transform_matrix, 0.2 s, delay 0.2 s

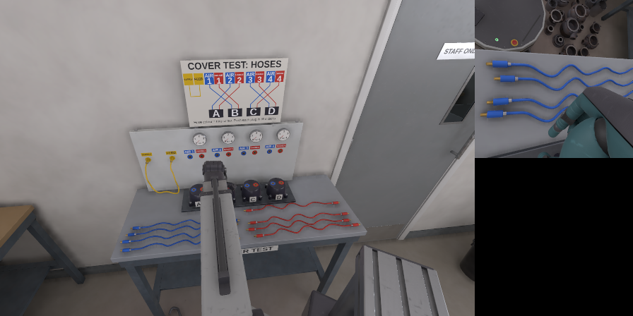R 360 -476 981, 3 -65 -76, 25 74 -63, 8, tips 15 29 122, 15 66 123, 6 36 87, -9 31 78, -19 32 71. Base. Head -64 35. Camera -9 90 1696, 35 -74 -58, -90 -43 0
matrix: -0.967 0.253 0.028 0.360 0.173 0.737 -0.654 -0.476 -0.186 -0.627 -0.756 0.981; gripper: 0.008; thumb: 0.015 0.029 0.122; index: 0.015 0.066 0.123; middle: 0.006 0.036 0.087; ring: -0.009 0.031 0.078; little: -0.019 0.032 0.071
base: 0.000 0.000 0.000
head: -1.123 0.615

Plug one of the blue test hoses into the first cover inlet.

matrix: -0.962 -0.239 -0.129 0.332 -0.117 0.793 -0.597 -0.478 0.245 -0.560 -0.791 0.956; thumb: 0.015 0.028 0.122; middle: 0.006 0.037 0.087; little: -0.018 0.032 0.071
